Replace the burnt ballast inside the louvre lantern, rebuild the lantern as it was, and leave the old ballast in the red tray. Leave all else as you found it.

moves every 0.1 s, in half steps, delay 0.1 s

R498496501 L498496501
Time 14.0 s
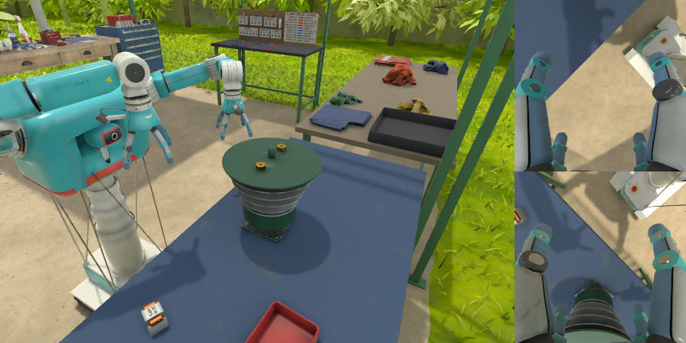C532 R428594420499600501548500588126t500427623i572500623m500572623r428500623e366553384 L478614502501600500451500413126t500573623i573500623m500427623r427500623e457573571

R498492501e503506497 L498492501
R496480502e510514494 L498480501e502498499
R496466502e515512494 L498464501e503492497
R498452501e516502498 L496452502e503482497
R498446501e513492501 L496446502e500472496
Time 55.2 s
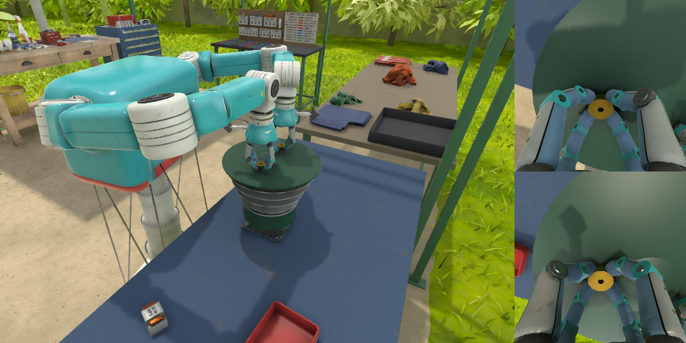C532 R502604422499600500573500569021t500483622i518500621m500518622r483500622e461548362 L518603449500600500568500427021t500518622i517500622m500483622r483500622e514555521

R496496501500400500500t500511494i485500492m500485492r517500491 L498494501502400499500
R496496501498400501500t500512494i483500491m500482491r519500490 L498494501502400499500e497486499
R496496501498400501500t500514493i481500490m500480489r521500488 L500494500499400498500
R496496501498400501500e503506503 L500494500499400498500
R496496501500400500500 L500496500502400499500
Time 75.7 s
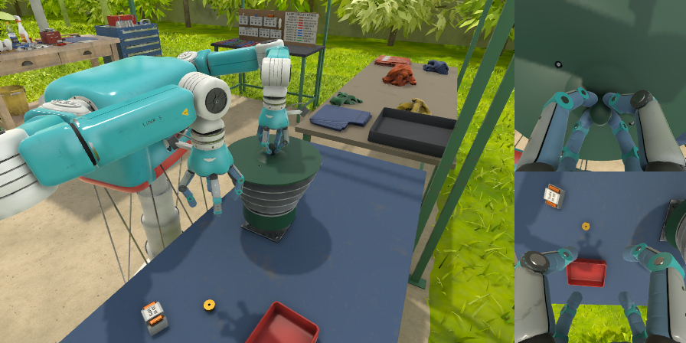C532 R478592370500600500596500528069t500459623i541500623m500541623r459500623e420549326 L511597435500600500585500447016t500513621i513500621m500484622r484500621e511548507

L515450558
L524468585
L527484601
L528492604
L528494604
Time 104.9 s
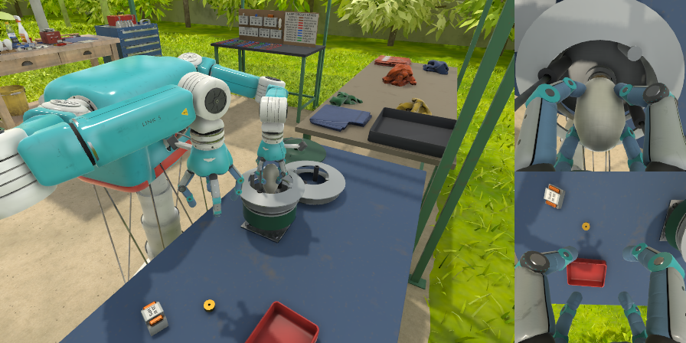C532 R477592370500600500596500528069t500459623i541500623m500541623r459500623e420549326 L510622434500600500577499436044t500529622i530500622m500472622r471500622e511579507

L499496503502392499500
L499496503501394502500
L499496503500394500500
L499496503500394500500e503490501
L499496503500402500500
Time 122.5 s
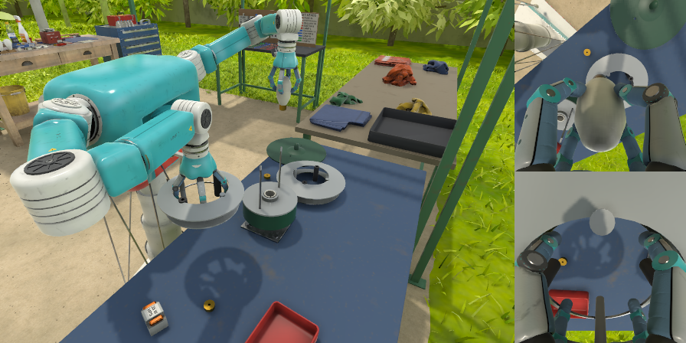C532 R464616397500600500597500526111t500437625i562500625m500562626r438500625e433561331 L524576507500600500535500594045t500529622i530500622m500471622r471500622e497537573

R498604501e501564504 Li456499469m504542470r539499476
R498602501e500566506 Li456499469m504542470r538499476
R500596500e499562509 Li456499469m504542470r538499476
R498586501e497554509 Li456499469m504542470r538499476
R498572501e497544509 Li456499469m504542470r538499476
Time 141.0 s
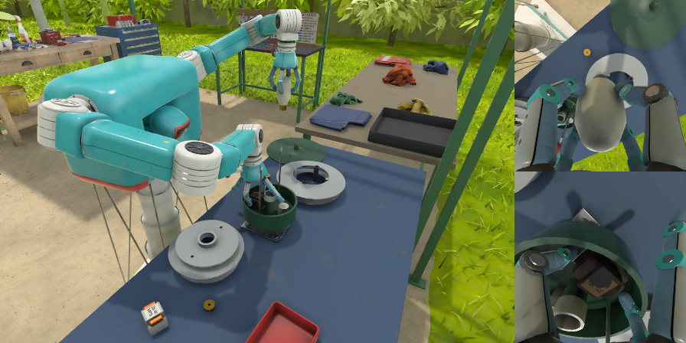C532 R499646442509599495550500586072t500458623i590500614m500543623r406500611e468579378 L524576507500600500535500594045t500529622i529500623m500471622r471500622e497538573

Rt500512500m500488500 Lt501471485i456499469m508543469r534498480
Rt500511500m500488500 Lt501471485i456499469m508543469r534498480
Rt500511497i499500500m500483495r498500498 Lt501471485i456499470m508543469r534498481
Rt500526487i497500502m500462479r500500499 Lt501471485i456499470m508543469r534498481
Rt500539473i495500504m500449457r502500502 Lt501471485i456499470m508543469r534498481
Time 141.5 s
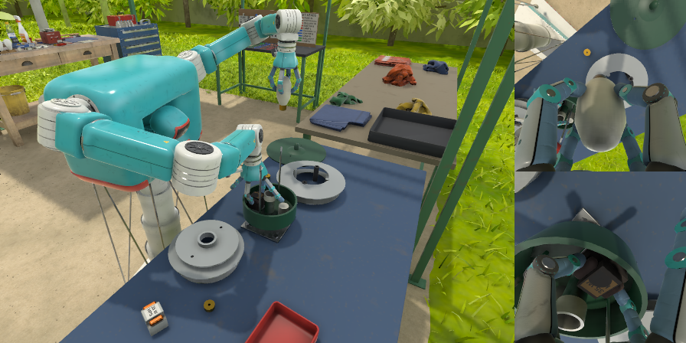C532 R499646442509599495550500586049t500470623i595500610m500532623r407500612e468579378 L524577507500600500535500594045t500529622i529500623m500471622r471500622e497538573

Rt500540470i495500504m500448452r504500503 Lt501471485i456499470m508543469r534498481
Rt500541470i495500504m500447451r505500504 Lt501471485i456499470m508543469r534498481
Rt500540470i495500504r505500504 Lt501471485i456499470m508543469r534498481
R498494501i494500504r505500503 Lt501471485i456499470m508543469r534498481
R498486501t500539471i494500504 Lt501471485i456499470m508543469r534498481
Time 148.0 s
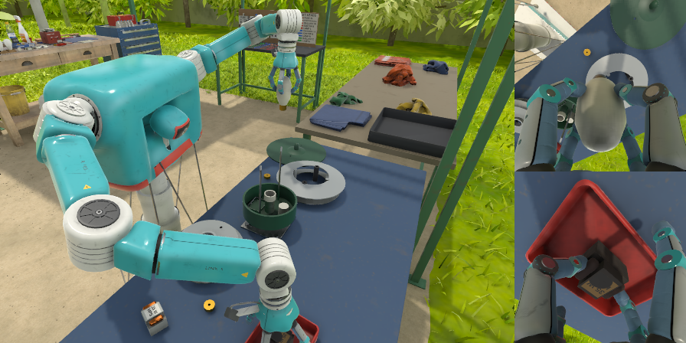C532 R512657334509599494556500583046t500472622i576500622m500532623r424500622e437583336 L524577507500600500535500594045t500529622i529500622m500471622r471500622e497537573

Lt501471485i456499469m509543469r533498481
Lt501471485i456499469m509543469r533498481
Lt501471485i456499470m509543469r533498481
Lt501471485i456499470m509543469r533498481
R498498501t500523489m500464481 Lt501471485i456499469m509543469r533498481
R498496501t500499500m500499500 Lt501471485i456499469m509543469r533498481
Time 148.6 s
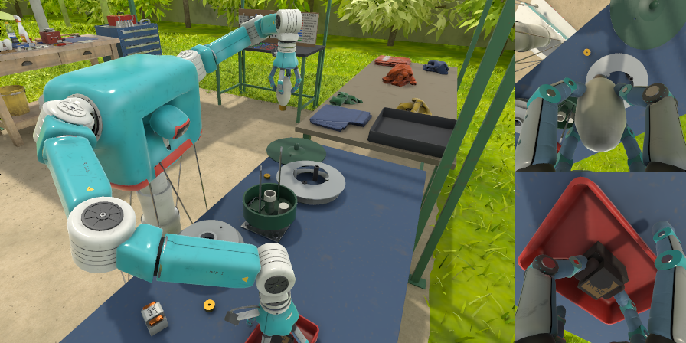C532 R512659334509599494556500583046t500472622i576500622m500532623r424500622e438585336 L524577507500600500535500594045t500529622i529500622m500471622r471500622e497537573

R498494501t500499500m500501500 Lt501471485i456499470m509543469r533498481
R498492501t500498500m500502500 Lt501471485i456499470m509543469r533498481
R498480501t500498500m500503500 Lt501471485i456499470m509543469r533498481
R498458501t500492500i506500497m500507500r494500497 Lt501471485i456499469m509543469r533498481
R498434501t500489500i512500493m500508500r488500494 Lt501471485i456499469m509543469r533498481
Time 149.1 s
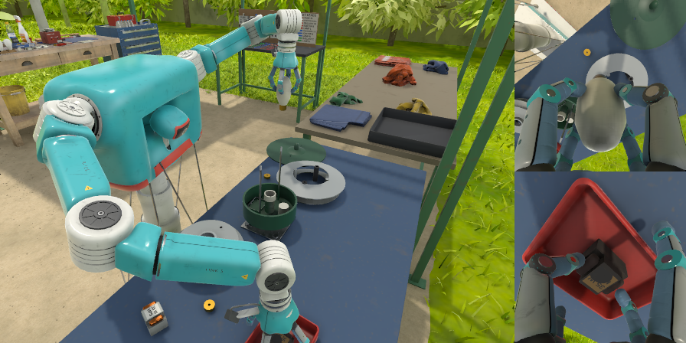C532 R513656334509599494556500583055t500468622i576500622m500536623r424500622e437584336 L524577507500600500535500594045t500529622i529500622m500471622r471500622e497537573

R498416501r488500493 Lt501471485i456499470m509543469r533498481
R484410503502496499500t500496501i511500493r489500493 Lt501471485i456499470m509543469r533498481
R461416509503490501500i509500493e463448470 Lt501471485i456499470m509543469r533498481
R437436512501478502500i508500494r494500496e442456464 Lt501471485i456499469m509543469r533498481
R416464515501462504500e427472463 Lt501471485i456499469m509543469r533498481
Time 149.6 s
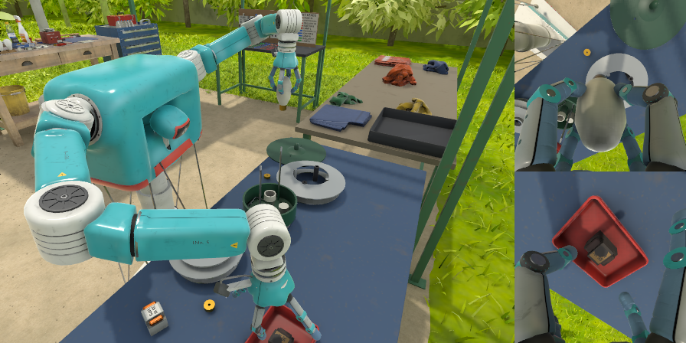C532 R507635335509599495551500586071t500458623i592500612m500543623r410500614e432573330 L524576507500600500535500594045t500529622i529500622m500471622r471500622e497537573

R404486517502450506500r496500496e422476467 Lt501471485i456499470m509543469r533498481
R401496518502446506500i501500499r496500496 Lt501471485i456499470m509543469r533498481
R401496518502444506500 Lt501471485i456499470m509543469r533498481
R399498519500442506500t500499500 Lt501471485i456499469m509543469r533498481
R401498518500442506500 Lt501471485i456499469m509543469r533498481
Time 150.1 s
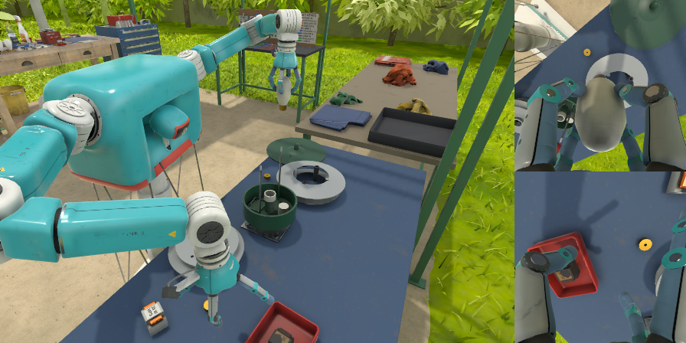C532 R481632339506600500505500600071t500458623i595500610m500543623r405500609e410565322 L523576507500600500535500594045t500529622i529500622m500471622r471500622e497537573

R401498518500444506500i502500498 Lt501471485i456499470m509543469r533498481
R403498517500444506500 Lt501471485i456499470m509543469r533498481
R401498518497444505500 Lt501471485i456499470m509543469r533498481
R405504519497450505500 Lt501471485i456499469m509543469r533498481
R413514516499460504500 Lt501471485i456499469m509543469r533498481
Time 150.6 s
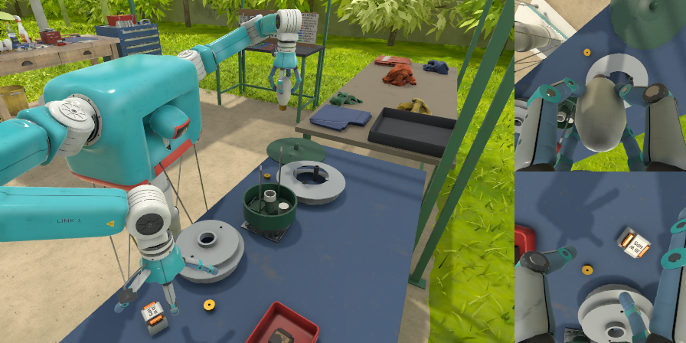C532 R453633344502600500453501589072t500457623i595500610m500543623r404500608e389556321 L523576507500600500535500594045t500529622i529500622m500471622r471500622e497537573

R430524512499472504500 Lt501471485i456499470m509543469r533498481
R456534508499486503500 Lt501471485i456499470m509543469r533498481
R478530503500494500500 Lt501471485i456499470m509543469r533498481
R492514503 Lt501471485i456499470m509543469r533498481
Lt501471485i456499470m509543469r533498481
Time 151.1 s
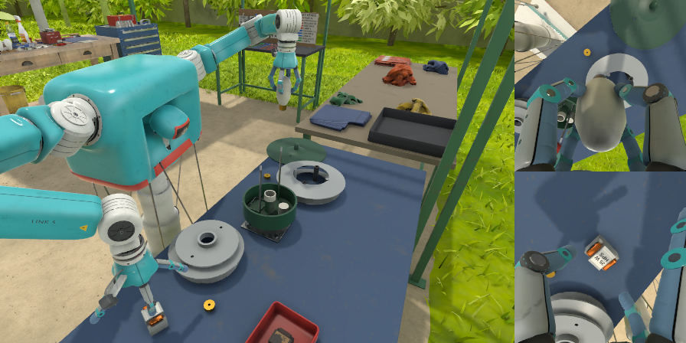C532 R440640346500600500438500578072t500457623i595500610m500543623r404500608e380552322 L523577507500600500535500594045t500529622i529500622m500471622r471500622e497537573

Lt501471485i456499470m509543469r533498481
Lt501471485i456499470m509543469r533498481
Lt501471485i456499470m509543469r533498481
Lt501471485i456499470m509543469r533498481
R499498498 Lt501471485i456499470m509543469r533498481
Lt501471485i456499470m509543469r533498481
R499498498 Lt501471485i456499470m509543469r533498481
Lt501471485i456499470m509543469r533498481
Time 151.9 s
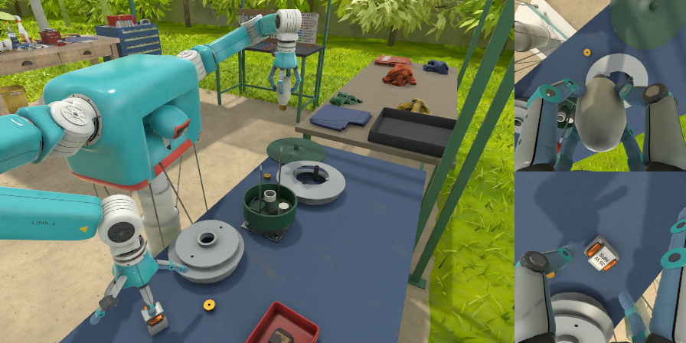C532 R440640346500600500438500579072t500457623i595500610m500543623r404500608e380552322 L523576507500600500535500594045t500529622i529500623m500471622r471500622e497537573

Lt501471485i456499470m509543469r533498481
R499502503 Lt501471485i456499470m509543469r533498481
R496516512503502497500 Lt501471485i456499470m509543469r533498481
R494534521506502492500 Lt501471485i456499470m509543469r533498481
R496546518509504489500 Lt501471485i456499470m509543469r533498481
R497552511509504489500 Lt501471485i456499470m509543469r533498481
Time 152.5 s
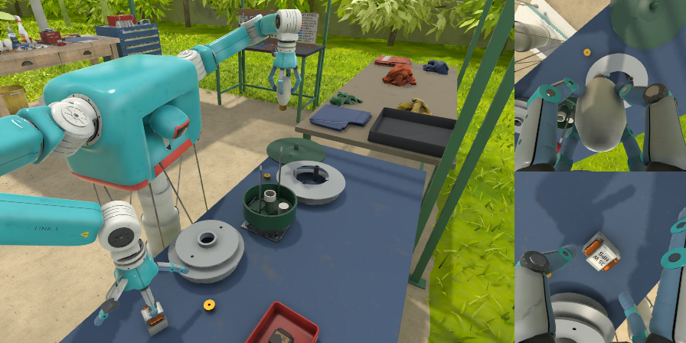C532 R440646349504600503439500579072t500457623i595500610m500543623r404500608e380554322 L523576507500600500535500594045t500529622i529500622m500471622r471500622e497537573

R497550505506502492500 Lt501471485i456499470m509543469r533498481
R498542501 Lt501471485i456499470m509543469r533498481
R500538500 Lt501471485i456499470m509543469r533498481
R500534500 Lt501471485i456499470m509543469r533498481
R497520499 Lt501471485i456499470m509543469r533498481
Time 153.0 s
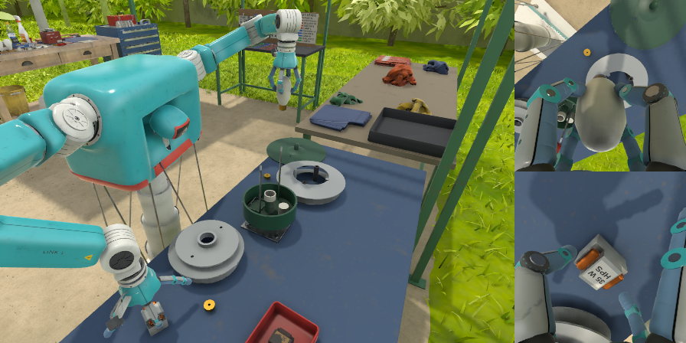C532 R440659350509599507441500580072t500457623i595500610m500543623r404500608e382561321 L523576507500600500535500594045t500529622i529500623m500471622r471500622e497537573

Lt501471485i456499470m509543469r533498481
Lt501471485i456499470m509543469r533498481
Lt501471485i456499470m509543469r533498481
Rt500504500i501500499m500496500 Lt501471485i456499470m509543470r533498481
Rt500512500m500488500 Lt501471485i456499470m509543470r533498481
Rt500512500m500488500 Lt501471485i456499470m509543469r533498481
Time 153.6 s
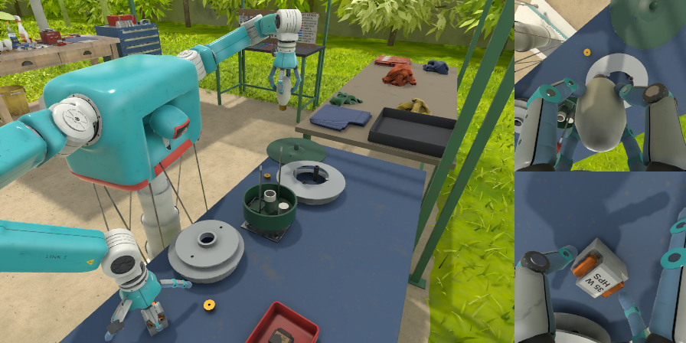C532 R440660350509599507441500580068t500459623i594500610m500541623r404500608e383563321 L523576507500600500535500594045t500529622i529500623m500471622r471500622e497537573

Rt500512500i502500498m500488500 Lt501471485i456499470m509543469r533498481
Rt500511496i501500499m500485495r500500501 Lt501471485i456499470m509543470r533498481
Rt500525487i499500501m500466481r502500502 Lt501471485i456499470m509543470r533498481
Rt500538474i497500502m500452460r505500504 Lt501471485i456499470m509543470r533498481
Rt500540471i495500504m500451456r505500504 Lt501471485i456499470m509543470r534498481
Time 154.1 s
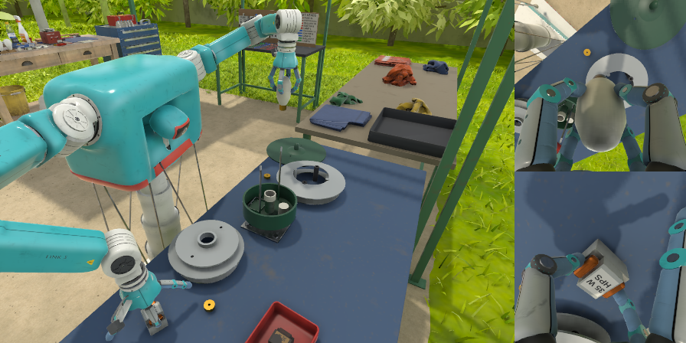C532 R440660350509599507441500580047t500469623i593500612m500530622r405500609e383563321 L523576507500600500535500594045t500529622i529500623m500471622r471500622e497537573

Rt500542470i495500504m500450455r505500504 Lt501471485i456499470m509543470r534498481
Rt500539472i495500504m500449452r505500504 Lt501471485i456499470m509543469r533498481
R498496501t500538473i495500503r505500504 Lt501471485i456499470m509543469r533498481
R498488501t500538474i497500502r506500504 Lt501471485i456499470m509543470r534498481
R499478503i498500501m500448451r506500504 Lt501471485i456499470m509543470r534498481
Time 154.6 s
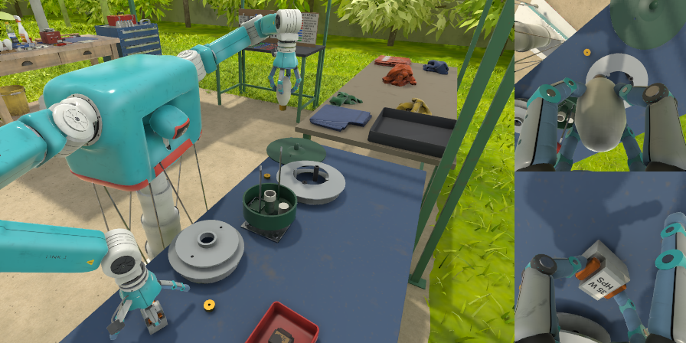C532 R439660350509599507441499580045t500472621i585500617m500531622r412500615e383563321 L523577507500600500535500594045t500529622i529500623m500471622r471500622e497537573

R501462502i496500502r506500503 Lt501471485i456499470m509543470r534498481
R501450502r506500503 Lt501471485i456499470m509543470r533498481
R500436500i496500502r506500503 Lt501471485i456499470m509543470r534498481
R498426501t500539473i496500502r506500503 Lt501471485i456499470m509543470r534498481
R503412503498502501500 Lt501471485i456499470m509543470r534498481
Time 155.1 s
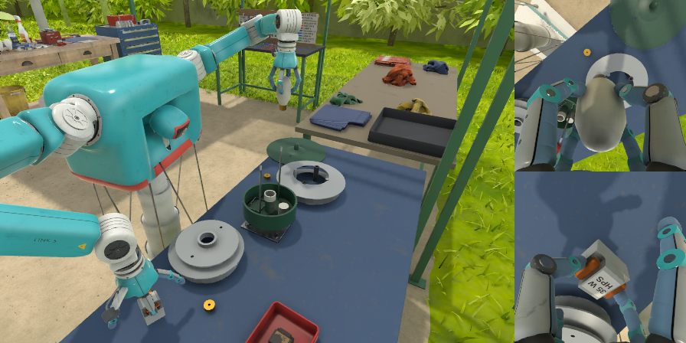C532 R440649350509599507441500580046t500471621i581500620m500531622r421500620e380556322 L523576507500600500535500594045t500529622i529500623m500471622r471500622e497537573

R508404510498506501500i496500502m500448452 Lt501471485i456499470m509543470r534498481
R516398522500514500500 Lt501471485i456499470m509543470r534498481
R526400534500520500500 Lt501471485i456499470m509543470r534498481
R537406547499528503500 Lt501471485i456499470m509543470r534498481
R546416556499534503500e558514485 Lt501471485i456499470m509543470r534498481
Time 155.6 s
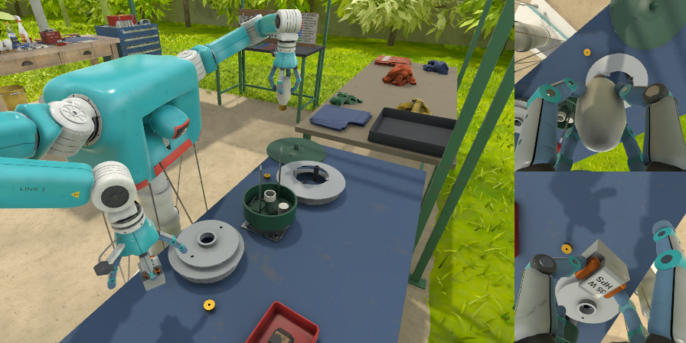C532 R444623356509600504451500587046t500471621i576500622m500531622r425500622e376546325 L523576507500600500535500594045t500529622i529500623m500471622r471500622e497537573

R552424561501534502500 Lt501471485i456499470m509543470r534498481
R555426566501534502500 Lt501471485i456499470m509543470r534498481
R554428568501536502500 Lt501471485i456499470m509543470r534498481
R554430568501536502500 Lt501471485i456499470m509543470r534498481
R555430570501536502500 Lt501471485i456499470m509543470r534498481
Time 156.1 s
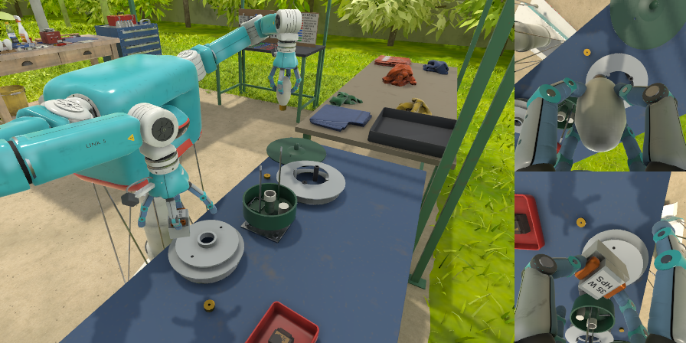C532 R459604373506600501481500598046t500471621i576500622m500531622r425500622e399551322 L524576507500600500535500594045t500529622i529500623m500471622r471500622e497537573

R555432572501536502500 Lt501471485i456499470m509543470r534498481
R554440575501536502500e611480543 Lt501471485i456499470m509543470r534498481
R554448579501536502500t500539474i499500500m500448451e604472552 Lt501471485i456499470m509543470r534498481
R554456587503536501500e600474562 Lt501471485i456499470m509543470r534498481
R553468590503534503500e592478567 Lt501471485i456499470m509543470r534498481
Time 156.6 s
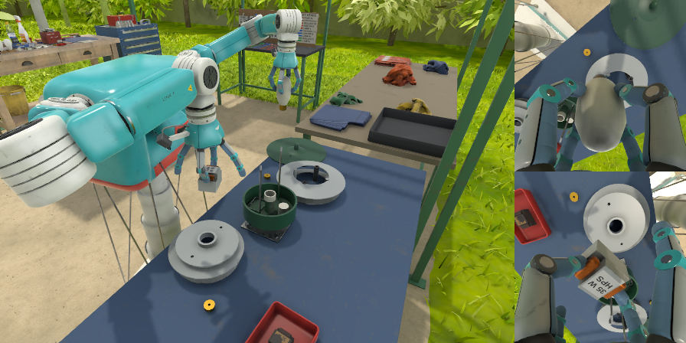C532 R474589393503600499515501599046t500471621i575500622m500531622r425500622e431547332 L524576507500600500535500594045t500529622i529500623m500471622r471500622e497537573

R552480592503534503500 Lt501471485i456499470m509543470r534498481
R548488596501534502500 Lt501471485i456499470m509543470r534498481
R547494596501530502500 Lt501471485i456499470m509543470r534498481
R547494596502524499500 Lt501471485i456499470m509543470r534498481
R546494594502518499500 Lt501471485i456499470m509543470r534498481
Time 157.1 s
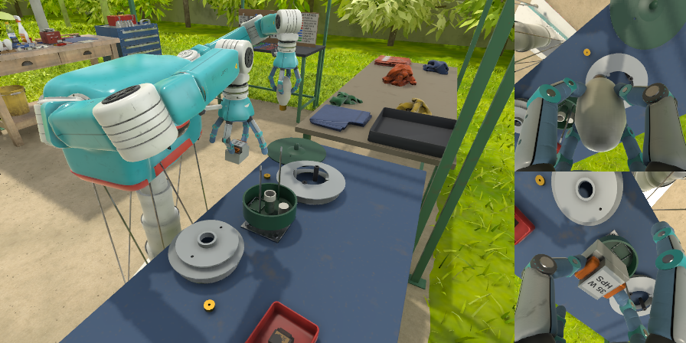C532 R488586419500600499544501590046t500471621i575500622m500531622r425500622e454543353 L524577507500600500535500594045t500529622i529500623m500471622r471500622e497537573

R543496593502510499500 Lt501471485i456499470m509543470r534498481
R537506580502504499500 Lt501471485i456499470m509543470r534498481
R529520562 Lt501471485i456499470m509543470r534498481
R516542537e518520534 Lt501471485i456499470m509543470r534498481
R508562516e509528510 Lt501471485i456499470m509543470r534498481
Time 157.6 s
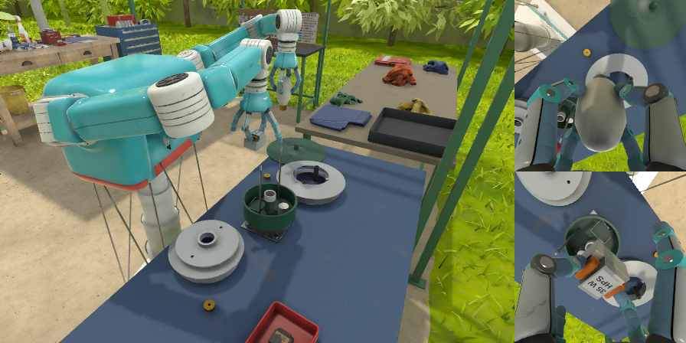C532 R498590441499600500550500587046t500471621i575500622m500531622r425500622e466544375 L524577507500600500535500594045t500529622i529500623m500471622r471500622e497537573

R502582506 Lt501471485i456499470m509543470r534498481
R498592501m500449450 Lt501471485i456499470m509543470r534498481
R496594501 Lt501471485i456499470m509543470r534498481
R498590501 Lt501471485i456499470m509543470r534498481
R496574501 Lt501471485i456499470m509543470r534498481
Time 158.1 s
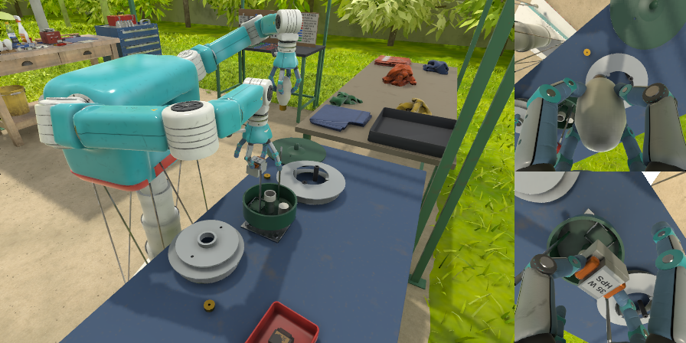C532 R499616442500600500550500587046t500471621i575500622m500531622r425500622e469557376 L524577507500600500535500594045t500529622i529500623m500471622r471500622e497537573

R497554499 Lt501471485i456499470m509543470r534498481
R497526499 Lt501471485i456499470m509543470r534498481
R498504501 Lt501471485i456499470m509543470r534498481
Lt501471485i456499470m509543470r534498481
Lt501471485i456499470m509543470r534498481
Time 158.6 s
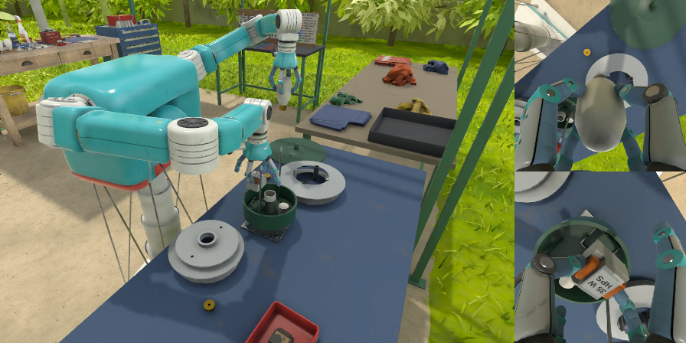C532 R499626442500600500550500587046t500471621i575500622m500531622r425500622e469565376 L524576507500600500535500594045t500529622i529500623m500471622r471500622e497537573

Lt501471485i456499470m509543470r534498481
Lt501471485i456499470m509543470r534498481
R496492501 Lt501471485i456499470m509543470r534498481
Lt501471485i456499470m509542470r534498481
Lt501471485i456499470m509542470r534498481
Lt501471485i456499470m509543470r534498481
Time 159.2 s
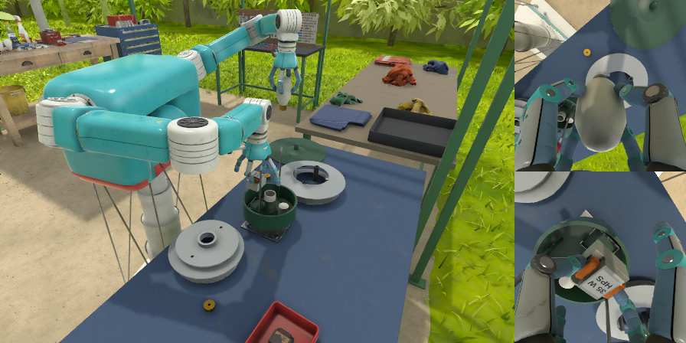C532 R499626442500600500550500587046t500471621i575500622m500531622r425500622e469564376 L524577507500600500535500594045t500529622i529500622m500471622r471500622e497537573

Lt501471485i456499470m509543470r534498481
Lt501471485i456499470m509543470r534498481
R496506501499500496500 Lt501471485i456499470m509542470r534498481
R496526501496500489500e500506500 Lt501471485i456499470m509542470r534498481
R496542501497500484500e500512500 Lt501471485i456499470m509542470r534498481
R497546499498500488500e501518502 Lt501471485i456499470m509543470r534498481
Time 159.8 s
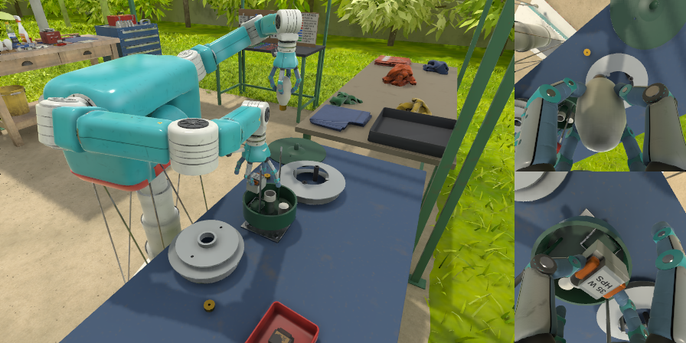C532 R499630442504600499550499587046t500471621i575500622m500531622r425500622e469565376 L524577507500600500535500594045t500529622i529500623m500471622r471500622e497537573

R496544499498500494500 Lt501471485i456499470m509543470r534498481
R498538501t500539475m500449449 Lt501471485i456499470m509542470r534498481
R498528501 Lt501471485i456499470m509542470r534498481
R498522501 Lt501471485i456499470m509542470r534498481
R498518501 Lt501471485i456499470m509542470r534498481
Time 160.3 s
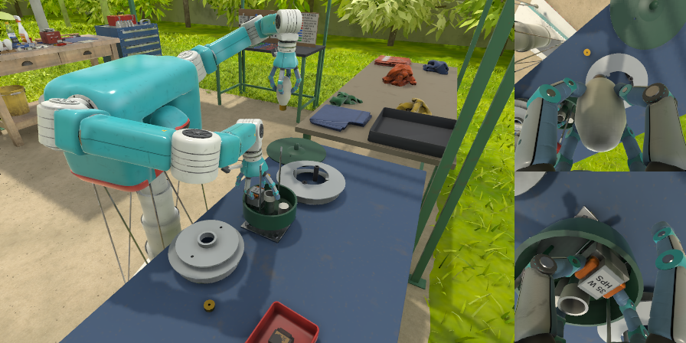C532 R499642442509600498550497587046t500471622i575500622m500530622r425500622e469571377 L524577507500600500535500594045t500529622i529500622m500471622r471500622e497538573

R496518501 Lt501471485i456499470m509542470r534498481
R494514502 Lt501471485i456499470m509542470r534498481
R494506502 Lt501471485i456499470m509542470r534498481
Rt500540474r505500503 Lt501471485i456499470m509542470r534498481
Lt501471485i456499470m509542470r534498481
